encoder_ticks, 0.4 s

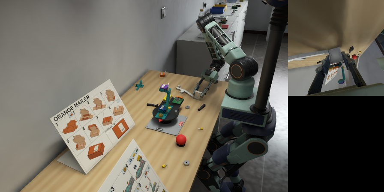R joints 34 57 -34 117 58 88 -7, 284 -135 42, 25 82 -51, -96 30 1, 46. Torso joints 288. Base. Camera -34 1289 865, 39 -77 -50, -90 -43 -4
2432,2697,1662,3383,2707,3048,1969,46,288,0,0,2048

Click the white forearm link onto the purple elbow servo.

2425,2662,1654,3403,2696,3050,1964,36,288,0,0,2048
